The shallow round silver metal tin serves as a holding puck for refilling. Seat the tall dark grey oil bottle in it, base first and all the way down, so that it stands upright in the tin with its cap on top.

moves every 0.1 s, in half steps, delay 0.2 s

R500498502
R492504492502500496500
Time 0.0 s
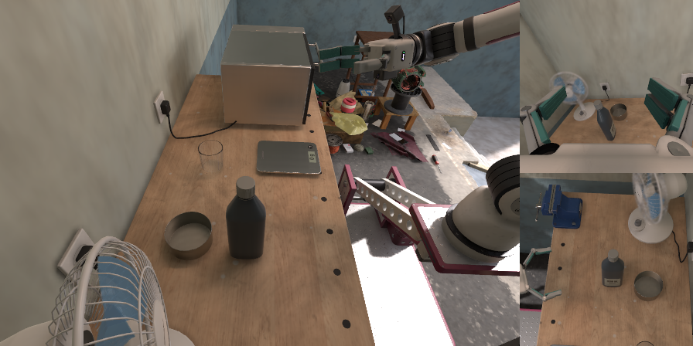C545 R536556384405508470474529592120e656510355

R483514479504500490500
R471522465509500482500
R462530456511502472500
R460530452513502469500
R464528452515502469500
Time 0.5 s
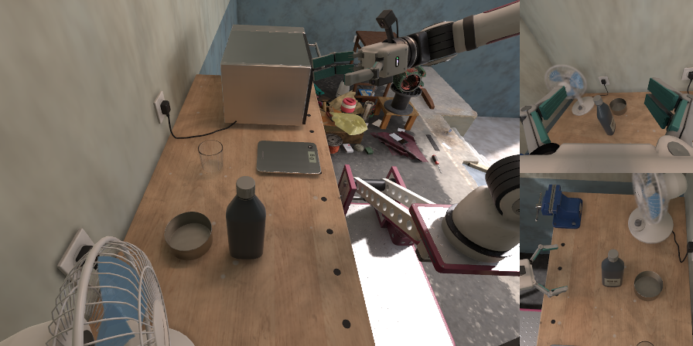C545 R530561377407522471477527593120e656510355

R466528454515502467500
R468526457515502467497
R470524461515502469500
R470524461515502469491
R468526459515502467500
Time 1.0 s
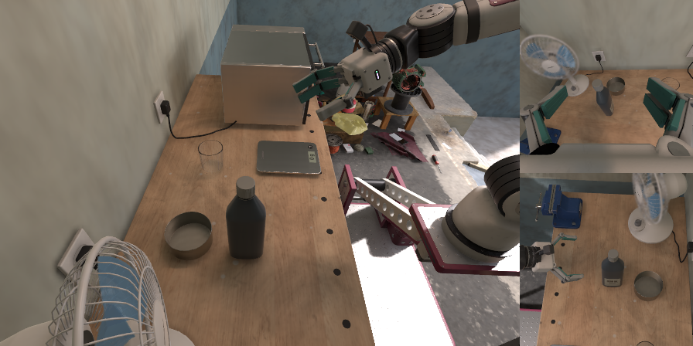C545 R520569365418552478486519597117e651509354

R468526461515502467490
R475520471513504475500
R487512487509502484500
R494504494504500492500
R496504496502500494500
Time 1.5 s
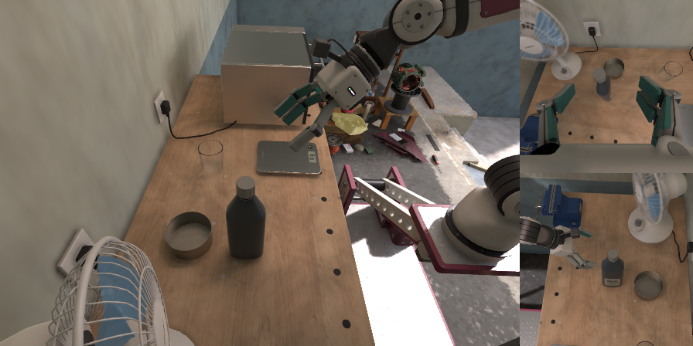C545 R513575356433573486491510599099e639510355

R496504494
R494504496500500496500
R494504494502502494500
R494504494502502494500e484502493
R494504496502500494500e485502487
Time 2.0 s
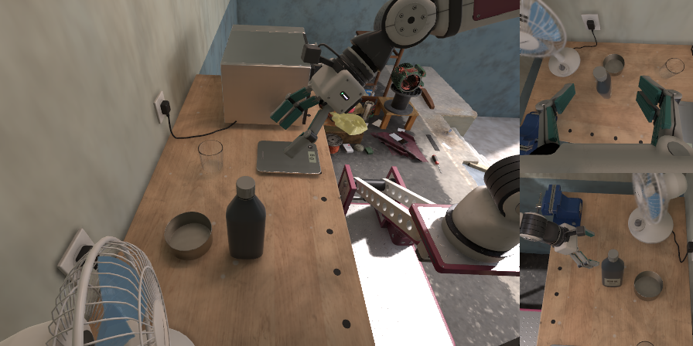C545 R511577354437577488492509599099e636510356

R494508494502500492500e481502481
R492508494502500492500e479504475
R492504492504500492491e479504469
R483514481509500486500e458510452
R467532469511502476500e427522427
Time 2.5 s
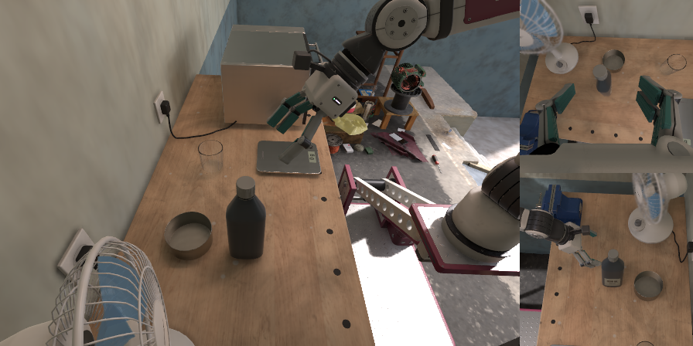C545 R509579352441580490493507599095e631511351

R461542468511502476500e419530422
R465538476509500484500e435530435
R480520489504500494500e463518464
hold
R502498502500500500500
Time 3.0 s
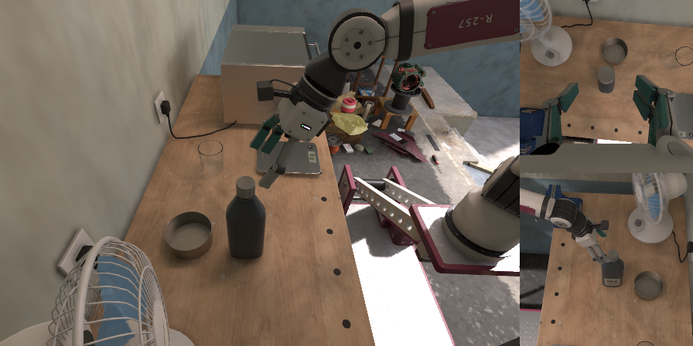C545 R501588345455589497494500600090e615517335

hold
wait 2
R502496502
R502494504
R502492504
hold
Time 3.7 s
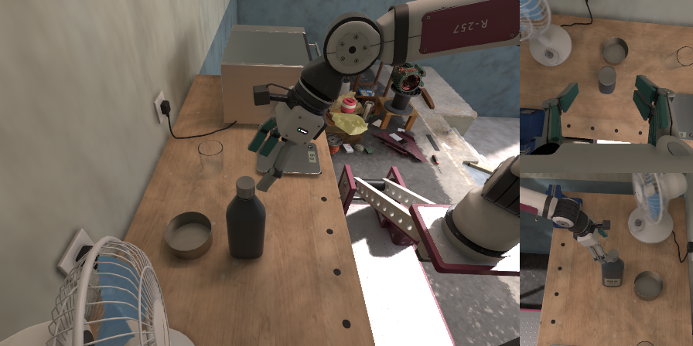C545 R501587346455589497494500600090e615517335

hold
R502500502
R494516502e489508487
R486534501500500500487e475516473
R478548501e463524464
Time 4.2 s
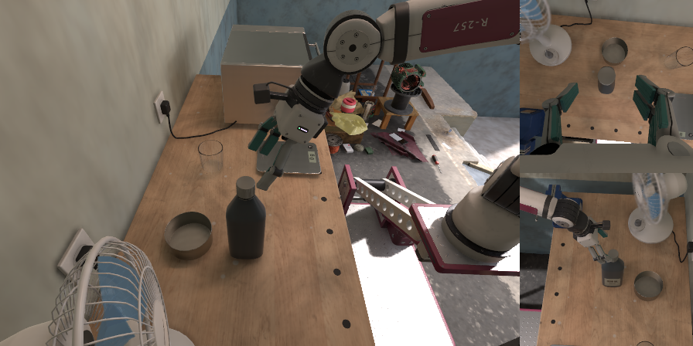C545 R501589346455589497494500600090e614517334

R474550503500502500472e459526468
R476544501e467522481
R484530501e476514491
R494514502
R500502500
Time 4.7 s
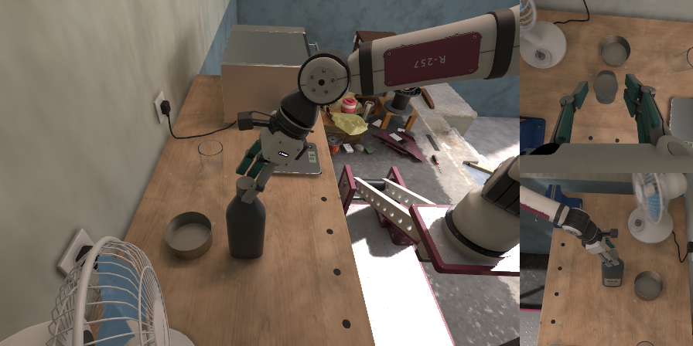C545 R495601346455589498495500600060e605523328

hold
R502496500500498500464
hold
hold
hold
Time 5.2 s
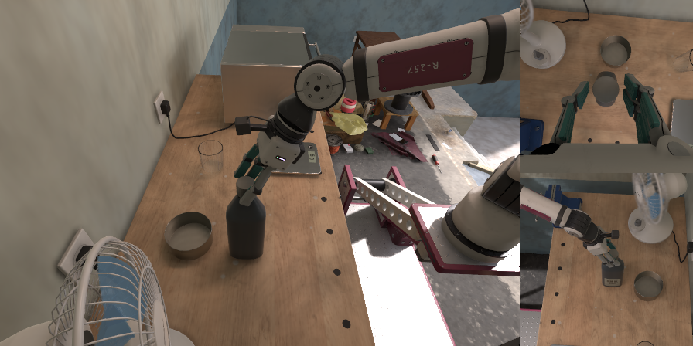C545 R494602346455589497494500600038e605523328

hold
hold
R502476502
R500452504
R490428506500498502500
R474414509500496502500
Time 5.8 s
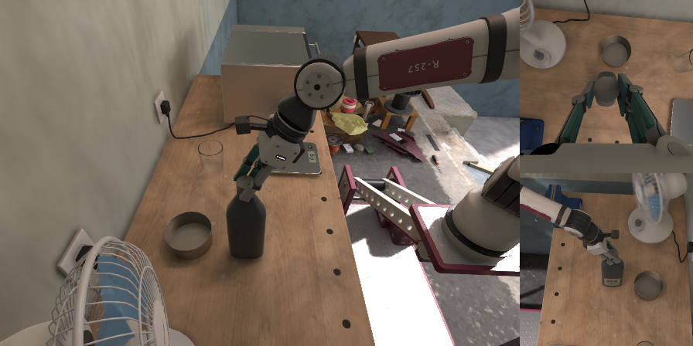C545 R494599346455589497494500600036e605523328

R449424518500494500500
R425448523500492500500
R409474526500490500500
R409492528498492502500
R425500523
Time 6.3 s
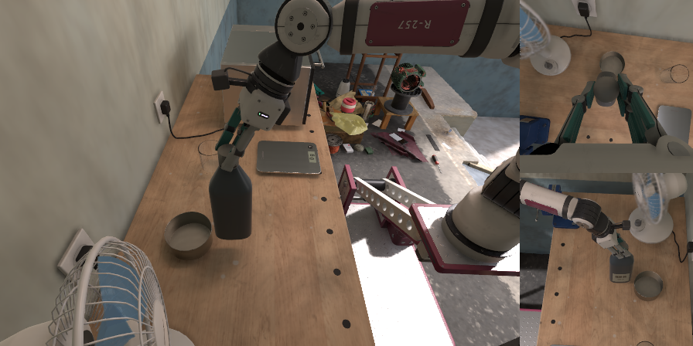C545 R481582350456590496489499599036e591531332

R449500516500498504500
R474498509500498502500
hold
hold
hold
